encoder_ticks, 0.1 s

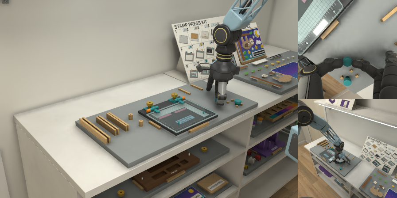R joints 3 40 12 111 -16 31 48, 673 66 886, 0 0 -100, 88 -47 0, 21, tips 0 -23 158, 30 114 166, 0 21 160, -30 113 167. Torso joints 539. Base. Camera -283 802 1439, 83 -37 -43, -39 -92 3
2087,2499,2188,3310,1869,2401,2590,21,0,-23,158,30,114,166,0,21,160,-30,113,167,539,0,0,2048

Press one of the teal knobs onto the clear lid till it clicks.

2088,2480,2193,3319,1881,2407,2596,7,0,-21,157,30,111,168,0,18,159,-30,109,170,539,0,0,2048
